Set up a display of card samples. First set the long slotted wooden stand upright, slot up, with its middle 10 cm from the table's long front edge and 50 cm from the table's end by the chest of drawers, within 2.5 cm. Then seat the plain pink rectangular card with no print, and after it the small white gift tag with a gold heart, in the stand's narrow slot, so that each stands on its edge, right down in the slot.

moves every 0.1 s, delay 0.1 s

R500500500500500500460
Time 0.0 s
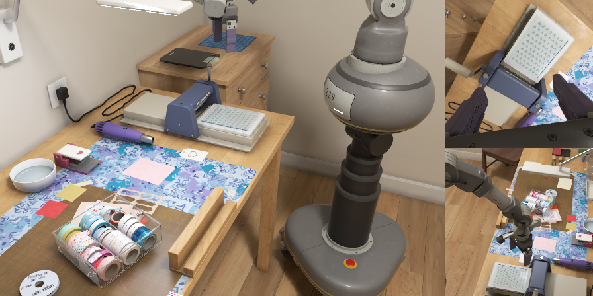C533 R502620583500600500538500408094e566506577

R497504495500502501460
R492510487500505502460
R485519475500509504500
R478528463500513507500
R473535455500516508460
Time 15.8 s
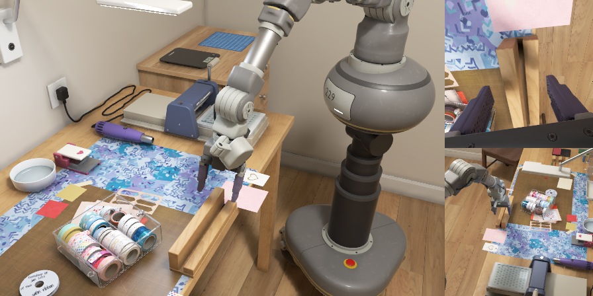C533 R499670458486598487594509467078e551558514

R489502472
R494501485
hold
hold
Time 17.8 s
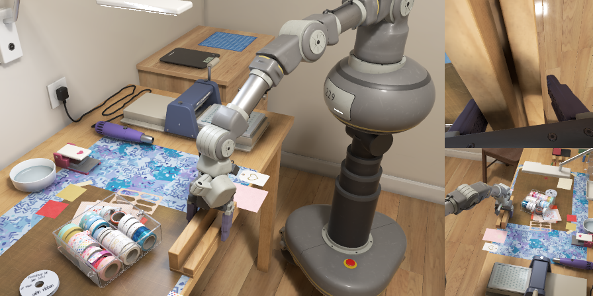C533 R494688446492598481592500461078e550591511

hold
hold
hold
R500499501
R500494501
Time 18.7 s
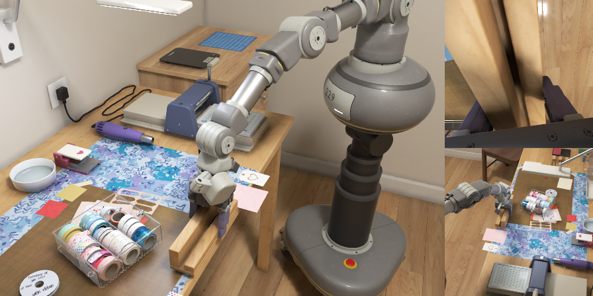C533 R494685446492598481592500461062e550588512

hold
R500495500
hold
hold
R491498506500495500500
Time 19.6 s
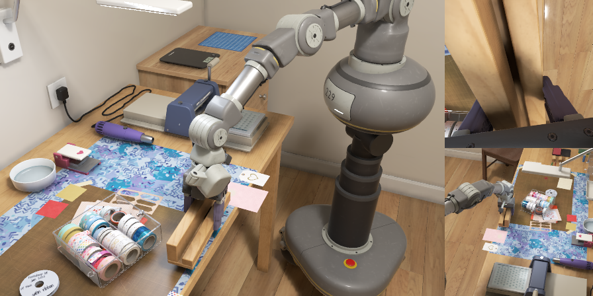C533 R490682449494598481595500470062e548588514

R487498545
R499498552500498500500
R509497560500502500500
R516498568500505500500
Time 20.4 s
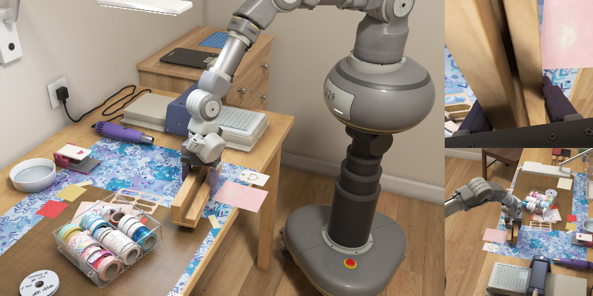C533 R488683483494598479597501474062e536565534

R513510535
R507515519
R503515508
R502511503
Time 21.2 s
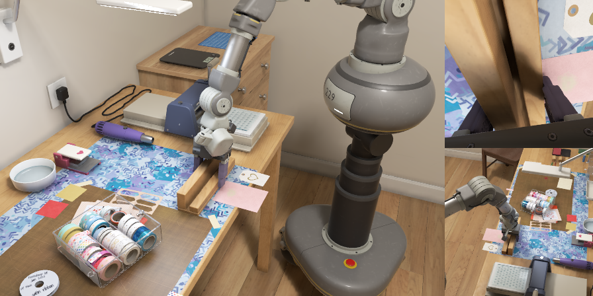C533 R493688497492598481592500462062e535561539

R500501500500500500516
hold
hold
hold
R500495500
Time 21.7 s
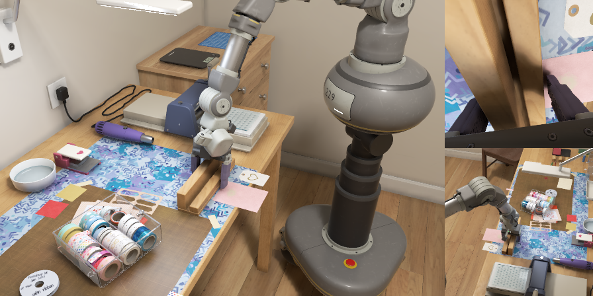C533 R493689497492598481592500462078e535562540

R500483500
R500467500500500501500
R501449500501500502500
R505443498503500505500
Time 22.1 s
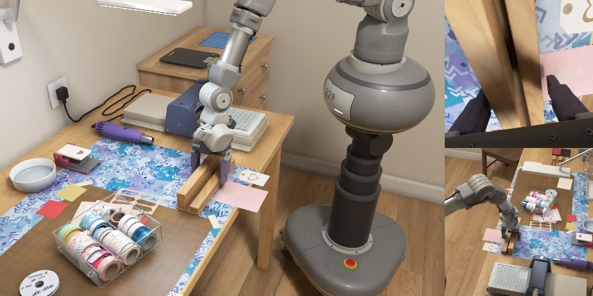C533 R493683497492598481592500462078e536558540

R516450493505500510500
R527466488508500515460
R536484484510501519460
R539496482512502521460
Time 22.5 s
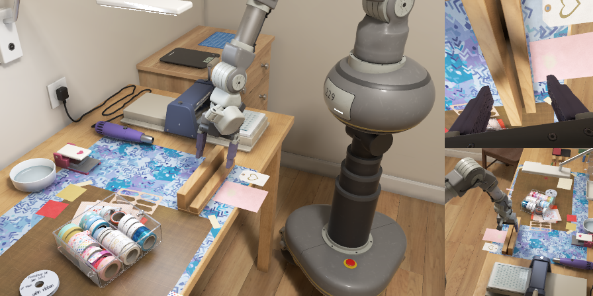C533 R498669495481597485592512462078e544543534

R539504481513503523464
R537506480513503524500
R536507480514503525500
R535506479514503526500
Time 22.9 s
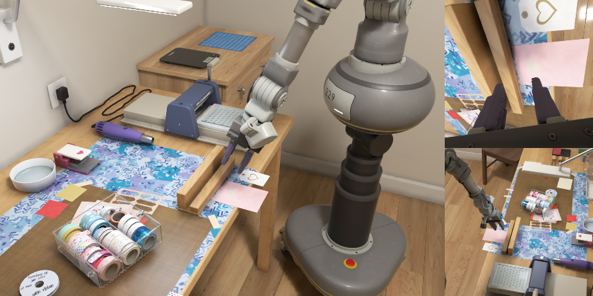C533 R510671490460592498585537462038e570541505

R535506479514503526500
R535506478514503526500
R535507478514503526500
R534509479514502526500
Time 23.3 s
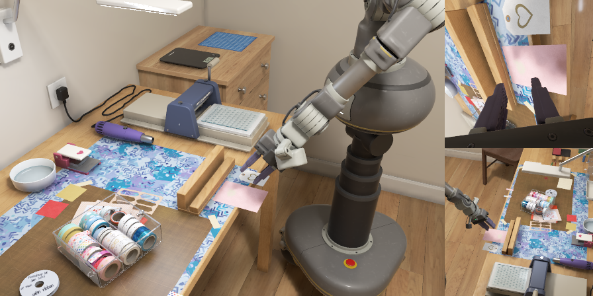C533 R521673484438578513571562467036e608560483

R531511481513502526500
R527513484513502525500
R521515488513502525500
R516517491514503525500
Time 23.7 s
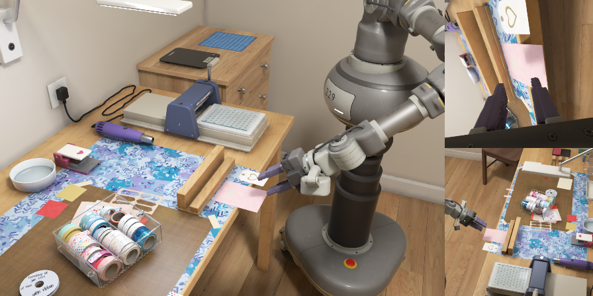C533 R530676479421557524551582474036e640590483

R510519495514503525500
R506521497514503524500e498573529
R502523499514503524500e482560523
R499523501514502523500e466544513
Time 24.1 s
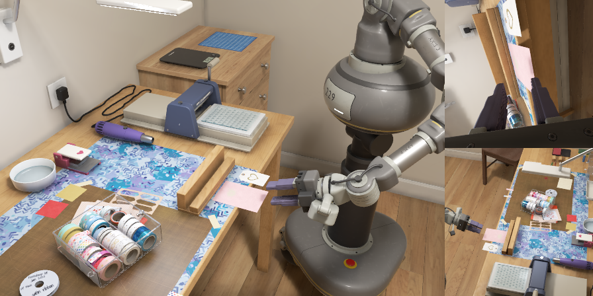C533 R534682477411530534527595486036e648616492

R496522504513502522500e452529503
R490517505511501519500e445516497
R480511507506500513500e450508496
R472505509e460505496
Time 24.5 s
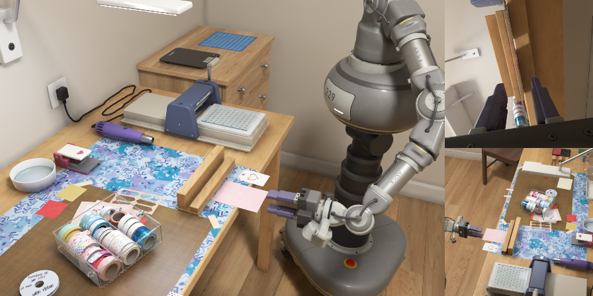C533 R532689478408504539504600499036e636627495

R468502512e471502498
R472501512500500501500e479501499
R481500509
hold
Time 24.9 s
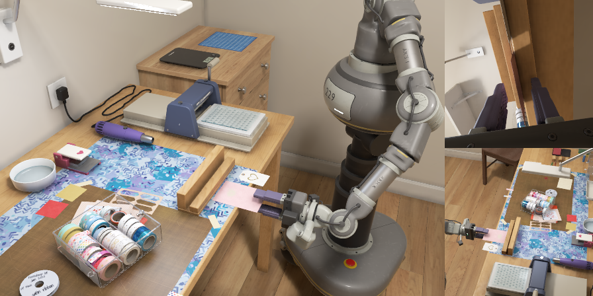C533 R523690481408500538500600500036e624628494

hold
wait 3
R501500500500500500464
hold
hold
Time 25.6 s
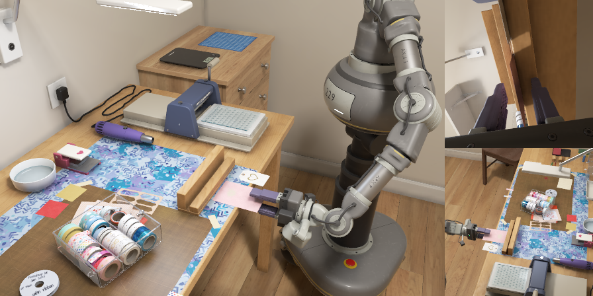C533 R522690482408500538500600500036e623628494

hold
hold
hold
hold
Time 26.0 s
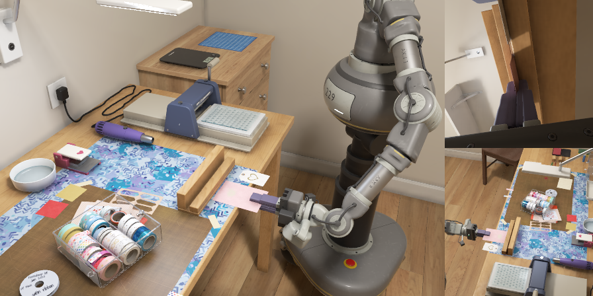C533 R522690482408500538500600500004e623629494

hold
R500495500500500499500
R500485499499500497500e507480489
R501473498497500493500e513460479
R501462497494500488500
R500456498492500482500
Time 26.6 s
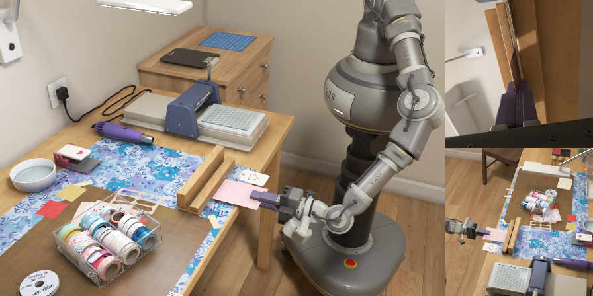C533 R522687482408502538502600499004e625624491

R498455498491501479500
R496459499490501477500
R494465499490501477500
R493469500490500477500
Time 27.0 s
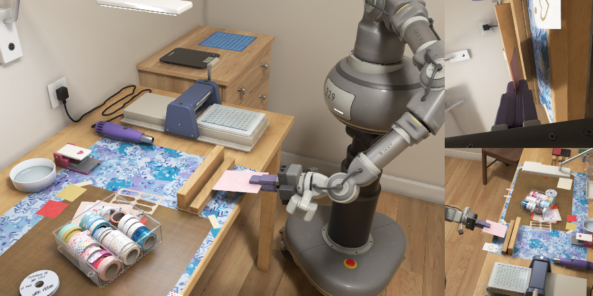C533 R521673481410524537522597491004e630600483

R491472500490500477500
R489474500490500477500
R487476500490501476500
R486477501489501476500
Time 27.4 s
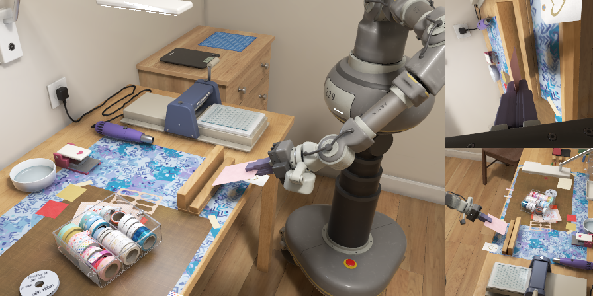C533 R519664481419549533545587482004e623576480

R484478501489501476500
R483479502489500476500
R481481502489500477500
R479482503489500477500
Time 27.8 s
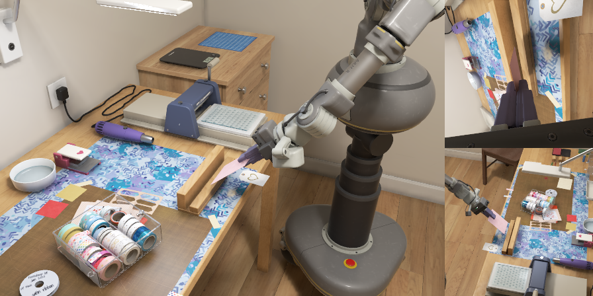C533 R514658481435571527566570473004e604553485

R477483503489500477500
R475485504489500476500
R473487505489500476500
R471489506489500476500
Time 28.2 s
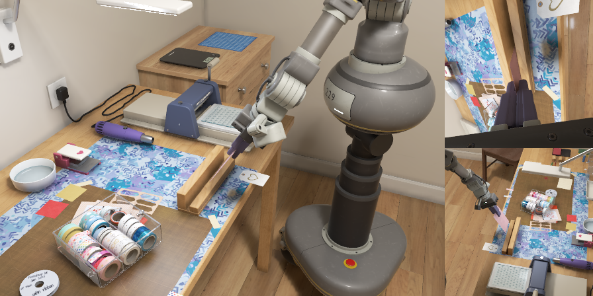C533 R508653482455587519580549467004e581538500

R469491507489500476500
R469493508489500476500
R468496508489500476500
R468498508489500476500
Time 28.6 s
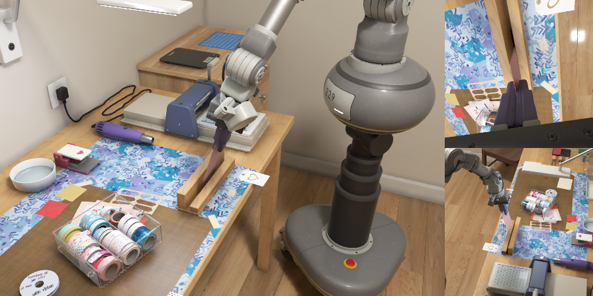C533 R499650483478597510590524463004e559536518

R469500508489501477500
R474501508491501480500
R483501506493500486500
hold
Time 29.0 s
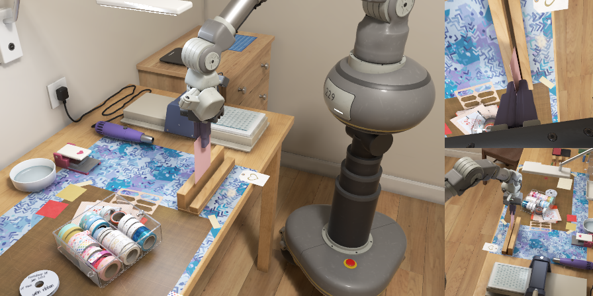C533 R490649485499600501592501462004e544546530

hold
hold
hold
R500511500
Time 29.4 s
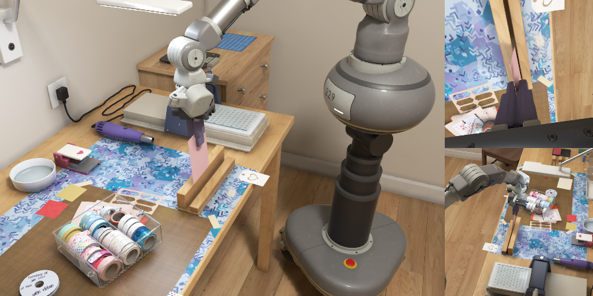C533 R487650486509600496592491462004e541551533

R500521500
R501530500
R501532500
R501529500
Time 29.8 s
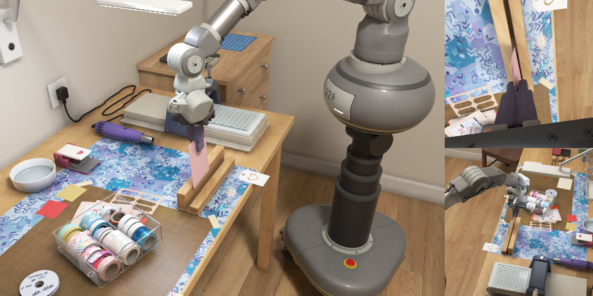C533 R487654486509600496592490462004e540554533

R500525500
R500519500
R500513500
R501508500
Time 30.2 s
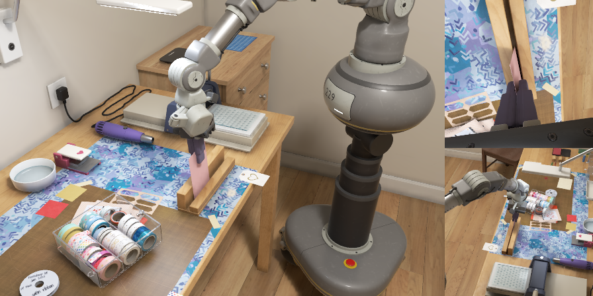C533 R487663486509600496592490462004e539560531

hold
hold
R500500500
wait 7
R500500500500500500532
hold
hold
hold
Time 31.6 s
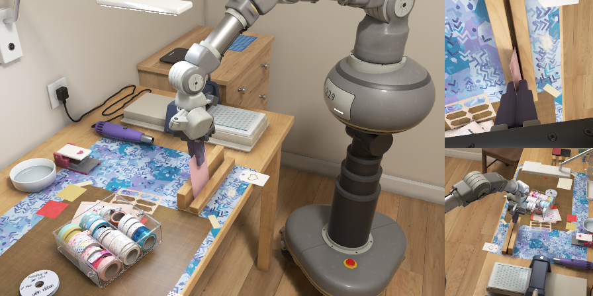C533 R487664486509600496592491462004e539561531

hold
hold
hold
R502493503
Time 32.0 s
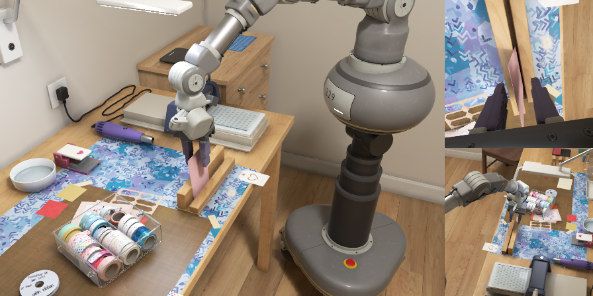C533 R487664486509600496592491462036e539561531

R504485508
R508475515501501502500
R513468521503501505500
R520471523505500511500
